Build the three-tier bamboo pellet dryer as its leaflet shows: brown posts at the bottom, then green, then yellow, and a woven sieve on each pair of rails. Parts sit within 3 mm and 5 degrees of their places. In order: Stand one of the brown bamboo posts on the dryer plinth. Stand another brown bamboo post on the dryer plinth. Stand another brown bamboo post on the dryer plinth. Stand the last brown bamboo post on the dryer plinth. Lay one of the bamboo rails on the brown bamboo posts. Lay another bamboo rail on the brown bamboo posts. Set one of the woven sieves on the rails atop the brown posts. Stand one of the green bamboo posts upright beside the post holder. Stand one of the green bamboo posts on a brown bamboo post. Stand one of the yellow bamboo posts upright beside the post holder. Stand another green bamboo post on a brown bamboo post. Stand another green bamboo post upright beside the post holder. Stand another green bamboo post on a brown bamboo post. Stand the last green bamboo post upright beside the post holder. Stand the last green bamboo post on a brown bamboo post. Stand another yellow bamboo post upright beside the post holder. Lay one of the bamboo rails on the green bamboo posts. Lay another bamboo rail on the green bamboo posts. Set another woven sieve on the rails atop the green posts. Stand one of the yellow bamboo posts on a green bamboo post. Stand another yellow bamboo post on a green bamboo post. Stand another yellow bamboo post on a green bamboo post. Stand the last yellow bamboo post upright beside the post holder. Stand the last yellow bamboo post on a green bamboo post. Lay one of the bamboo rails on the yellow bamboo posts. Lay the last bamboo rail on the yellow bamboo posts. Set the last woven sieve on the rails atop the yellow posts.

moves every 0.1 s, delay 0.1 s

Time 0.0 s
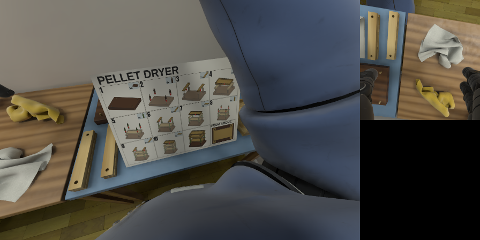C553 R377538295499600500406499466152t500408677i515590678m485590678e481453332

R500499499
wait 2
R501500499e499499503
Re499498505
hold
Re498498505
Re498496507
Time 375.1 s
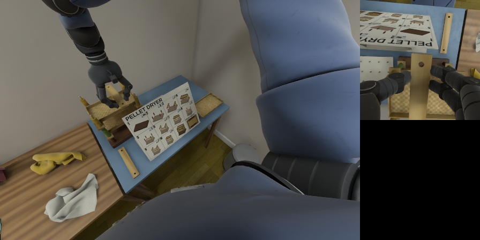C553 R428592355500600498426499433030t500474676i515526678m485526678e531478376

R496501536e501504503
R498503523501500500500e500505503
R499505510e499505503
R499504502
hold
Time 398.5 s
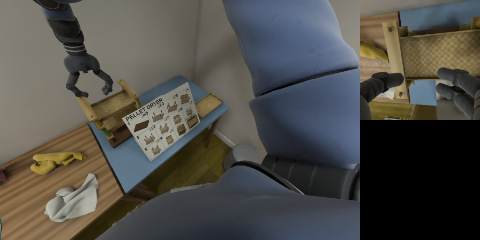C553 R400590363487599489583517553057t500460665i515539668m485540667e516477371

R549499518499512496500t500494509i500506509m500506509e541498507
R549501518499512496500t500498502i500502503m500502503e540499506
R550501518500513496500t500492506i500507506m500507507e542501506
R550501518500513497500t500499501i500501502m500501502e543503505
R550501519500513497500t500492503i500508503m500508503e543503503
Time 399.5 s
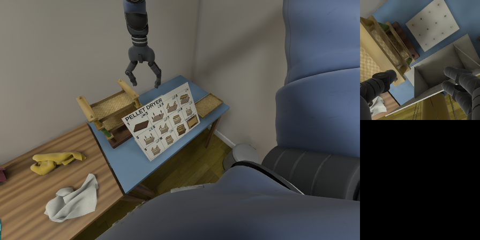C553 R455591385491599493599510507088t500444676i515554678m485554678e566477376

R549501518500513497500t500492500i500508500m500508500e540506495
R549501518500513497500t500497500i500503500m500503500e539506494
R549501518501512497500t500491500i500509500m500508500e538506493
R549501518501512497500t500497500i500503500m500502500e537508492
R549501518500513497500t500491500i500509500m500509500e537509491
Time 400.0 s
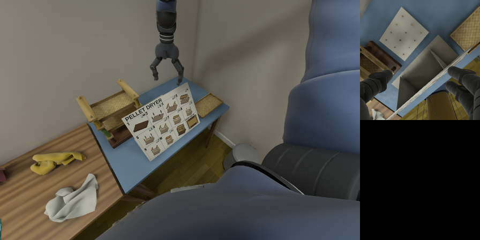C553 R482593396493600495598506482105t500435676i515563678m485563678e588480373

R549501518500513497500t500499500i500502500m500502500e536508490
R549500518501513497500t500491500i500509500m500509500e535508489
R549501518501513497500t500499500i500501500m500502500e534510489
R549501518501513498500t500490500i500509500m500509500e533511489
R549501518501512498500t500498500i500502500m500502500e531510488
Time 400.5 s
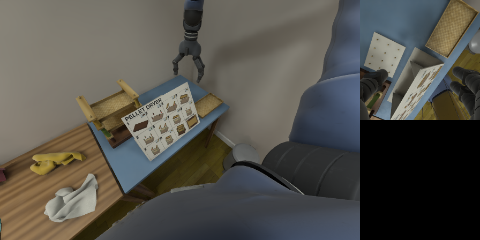C553 R510594407495600496591503458120t500428677i515570678m485570678e609485367

R549502518501512497500t500490500i500510500m500509500
R549504519501513497500t500498500i500502500m500502500
R547508518501513497500t500494501i500509500m500509500
R546514517502512498500t500499500i500502500m500502500e523515491
R542522516502511498500t500495501i500508500m500509500
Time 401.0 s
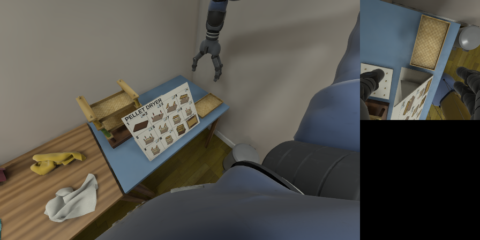C553 R534597417497600497580501440135t500421677i515578679m485578678e626492361

R538529514501510498500t500497500i500502500m500502500
R532538512501508498500t500492500i500506500m500506500
R525544509502506499500t500496499i500502500m500502500e510524502
R517549506502505499500t500495500i500504500m500504500e507523504
R510551502501503499500t500498500e502524508
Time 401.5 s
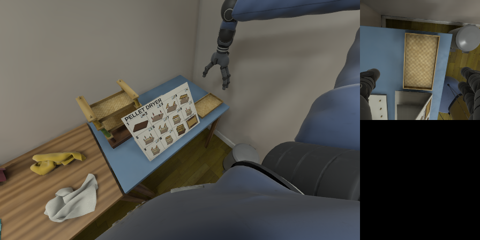C553 R555618426499600499568500426152t500412677i515587678m485587678e635503359

R504552500t500498500e498525511
R500552499e497524511
R499549499e496523511
R499545498
R498535498e500525507
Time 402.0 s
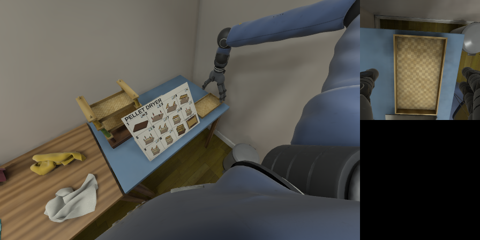C553 R557647426500600499566499425152t500410677i515589678m485589678e633515364

R498523498e503526504
R499510498e504517501
hold
hold
R499498499
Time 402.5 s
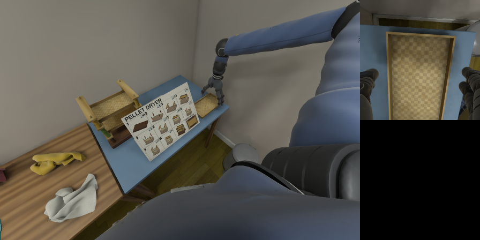C553 R557656426500600500566500425152t500410677i515589678m485589678e634523366

hold
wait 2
R500498500
hold
R499498499
hold
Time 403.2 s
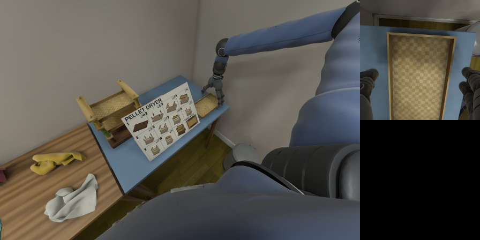C553 R557656427500600500566500425152t500410677i515589678m485589678e634523366

hold
R499508499500501500500e503515501
R499518498e504525502
R500520498e503525502
R499514500501500500500t500504500i500496500m500496500e503522501
R498507499t500505500e503516500
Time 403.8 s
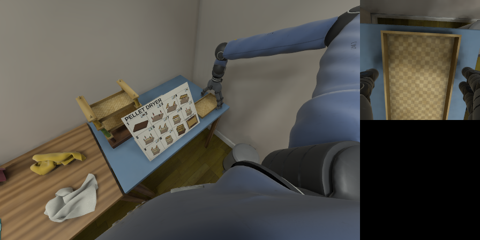C553 R557662426500600499566499425152t500410677i515589678m485589678e634530367

R499502498i500496500m500496500e500507501
Rt500504499i500496499m500496499
Rt500503500
Rt500503500i500496500m500496500
Rt500503500i500495500m500495500
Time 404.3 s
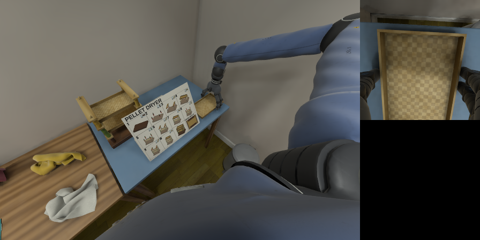C553 R557665426500600500566500425142t500417677i515581678m485581678e635534367

Rt500503500i500495500m500495500
Rt500501500i500495500m500499500
Rt500504502i500498501m500497501
Rt500513503i500492502m500491502
Rt500523504i500485503m500483503
R499498498t500524504i500482503m500481503
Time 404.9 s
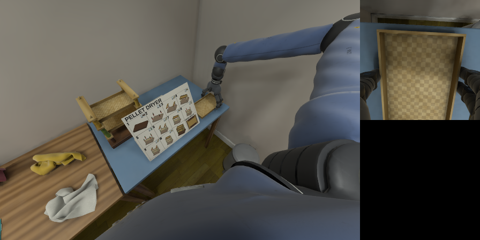C553 R557665426500600500566500425136t500419677i515578678m485578678e635534367

Rt500525503i500480503m500480503
hold
hold
R500489499
R499480500
R495472503
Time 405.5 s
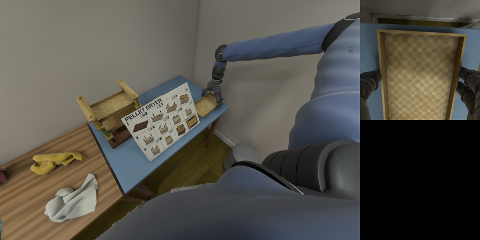C553 R557662426500600500566500425134t500421677i515577678m485577678e636534366

R490468507
R480471518
R469477528e467489522
R462482534e457488527
R460483535e455490526
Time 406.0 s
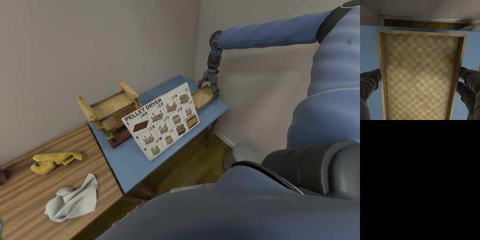C553 R546649436500600500566500425134t500421677i515577678m485577678e628528371

R460481535e455493524
R460480533e455494522
R458477528e454492520
R456474523
R456469516
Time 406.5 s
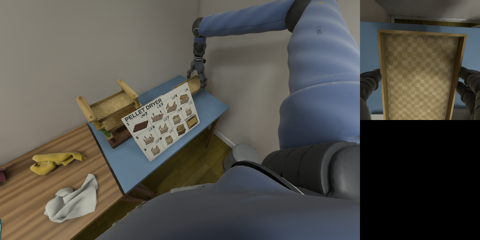C553 R524639453500600499566500425134t500421677i515577678m485577678e603522383

R456466508e461479508
R458462499501499500500e463470504
R460460491e469474502
R462459484e474472498
R466460479e477468495
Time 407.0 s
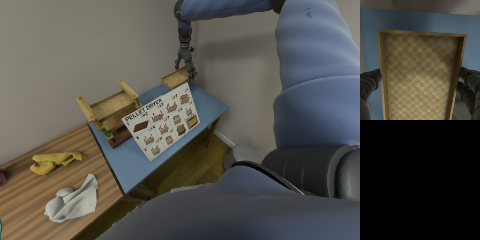C553 R502620455500600500566500425134t500421677i515577678m485577678e584509386

R468459476e481471494
R467459474e480470493
R467463472e478469491
R464465470e478474492
R462470468e480483495
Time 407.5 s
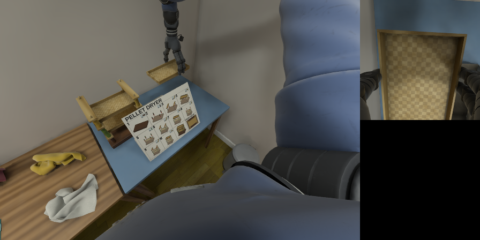C553 R484599441500600501566501425134t500421677i515577678m485577678e574490381

R461475467e475480494
R459482465e471478492
R458486464e471485495
R458492463e473495499
R458495464e473499501
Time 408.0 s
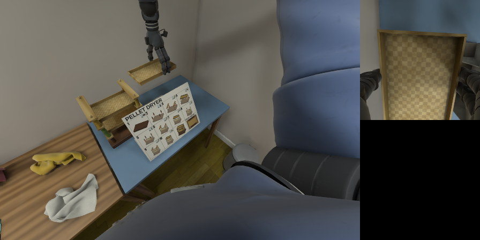C553 R462589423500600501566500425134t500421677i515577678m485577678e561478377

R457497463e471501502
R457497463e470501501
R456497462e468501500
R457496462e467501499
R457496463e466502498
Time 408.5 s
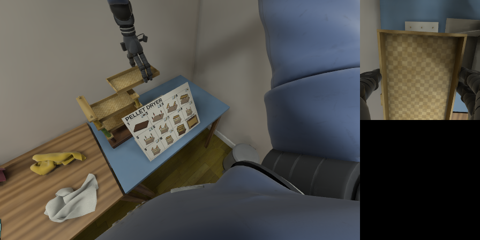C553 R439588403500600501566500425134t500421677i515577678m485577678e544476376

R457497463e465502497
R457497463e464502496
R458498464e464503495
R463503468e468507497
R471509474e474510499
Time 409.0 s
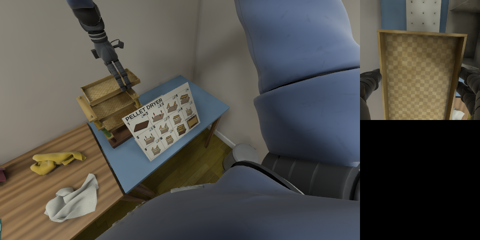C553 R417588383500600501566500425134t500421677i515577678m485577678e525476373

R483515484e484512503
R494516493e493512505
R499510498
hold
hold
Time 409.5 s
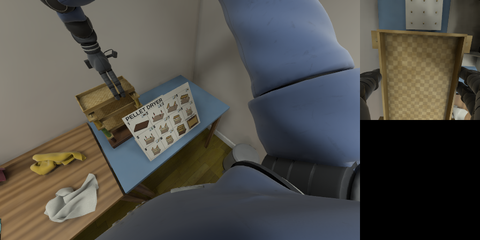C553 R411595378500600500566500425134t500421677i515577678m485577678e516480373

hold
hold
hold
R500500499
hold
hold
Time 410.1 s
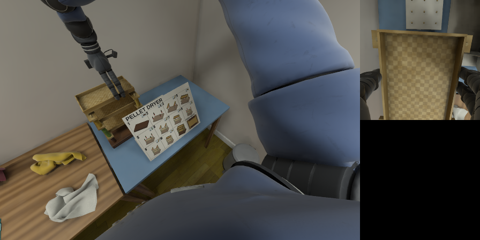C553 R411595378500600500566500425134t500421677i515577678m485577678e517480373

hold
R499499498
R499501498499500501500
R500503498499500502500t500523503i500480503m500479503
R500504499
R500504499
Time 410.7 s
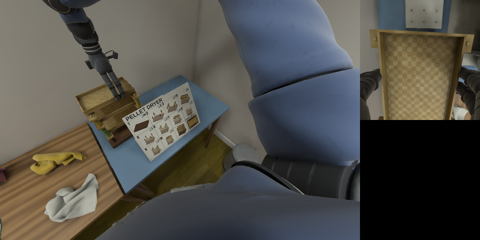C553 R411596378499600499566500425134t500421677i515577678m485577678e518481374

R499503498
R499503498
R499503498
R500503498
hold
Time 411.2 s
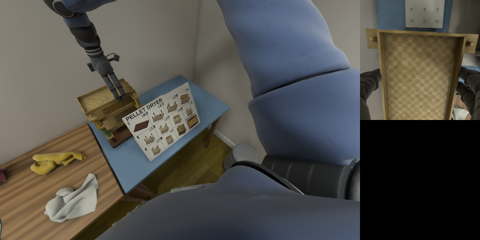C553 R411598378498600499566501425134t500421677i515577678m485577678e518483375

R499499499
R499499499
hold
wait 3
R500498498t500519503i500483503m500482503
Rt500508501i500493501m500493501
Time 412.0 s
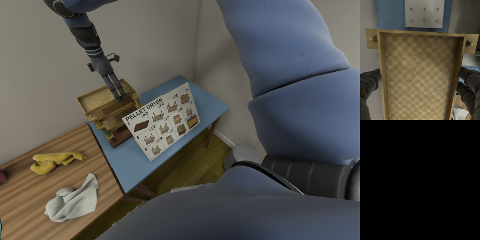C553 R411598378498600499566500425134t500421677i515577678m485577678e518483375

R499498499t500499500i500501500m500501500
R499497499t500498500i500502500m500502500
Rt500498500i500503500m500503500
Rt500497500i500504500m500504500
Rt500495501i500508500m500508500
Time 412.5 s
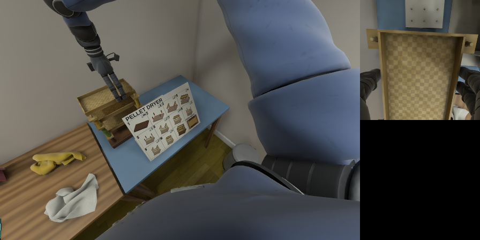C553 R411598378498600499566501425140t500417677i515580678m485580678e518483375

Rt500495501i500507500m500507500
Rt500495500i500505500m500505500
hold
R499497498
R499488498
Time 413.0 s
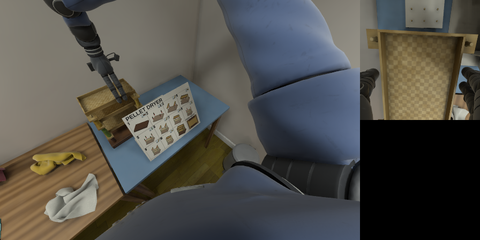C553 R411598378498600499566501425152t500410677i515588678m485589678e518483375

R500477499
R501465500
R502458502e505469482
R506456504e506462477
R509460506e509471483
